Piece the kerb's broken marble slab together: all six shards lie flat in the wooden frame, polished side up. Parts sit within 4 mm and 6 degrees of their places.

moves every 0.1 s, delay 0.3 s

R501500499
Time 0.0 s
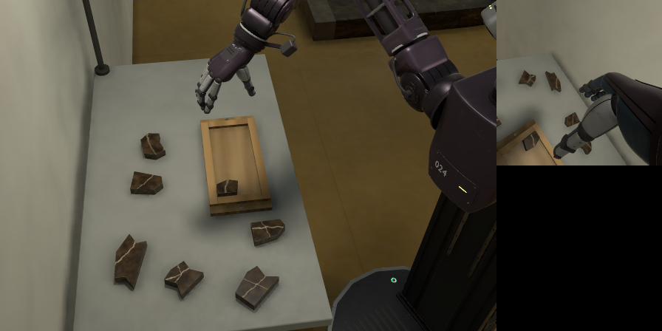C547 R492677459500600500412500453081t513490603i518589604m503590605r489590602l476588586e553634523

hold
Ri501500500r500491501l500498501
Rm501500500r500464495l502480506
Ri502500500m502500500r502447473l505455497
Rr502458456l506449473
Rl503469461
Rl502491469
Rl500500489
Rr500500496l501500496
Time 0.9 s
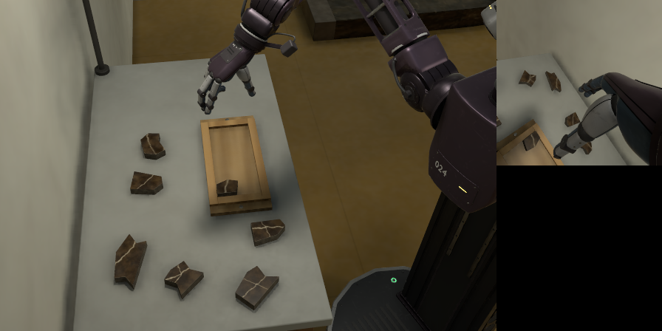C547 R492677459500600500412500453081t513490603i519589604m505590605r490542586l479553589e553635523

Rr500500498 B500499503
Rr500500498 B500497512
Rr500500499l500500499 B501494523
B501490535
R499500499r500500499 B502487546
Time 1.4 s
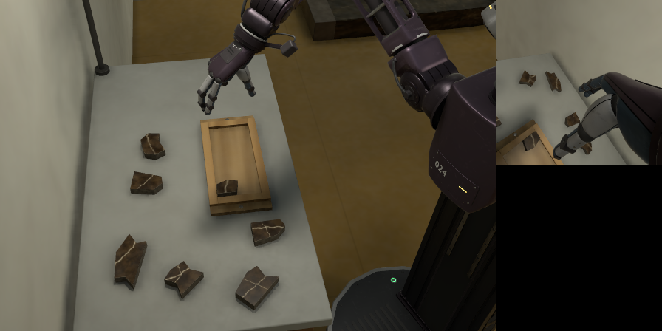C547 R492677459500600500412500452081t513489603i520589604m505590605r491533557l482533551e553635523

B502484555
B503483562
B503481570
B503479575
B503478578
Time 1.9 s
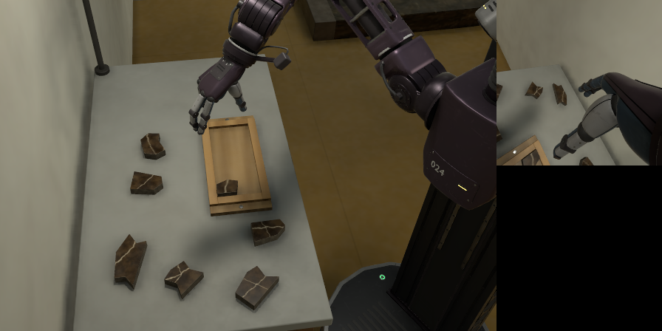C547 R487677444500600500420500440081t513489603i520589604m505590605r491533556l482533550e539635517

B504479578
B504479579
B503479575
B503480570
B503482565
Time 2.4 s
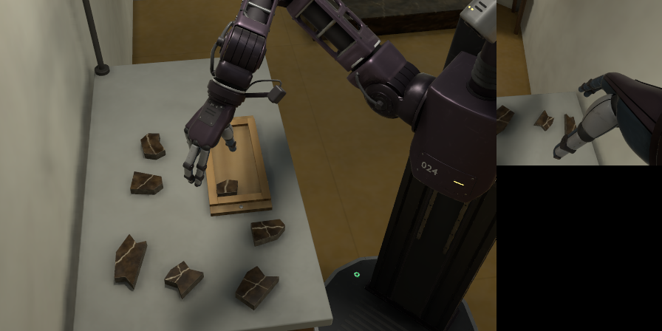C547 R486677417500600500437500422081t513489603i520589604m505590605r491533556l482533550e516634497

B502485557
B502487547
B502490537
B501493526
B500496515
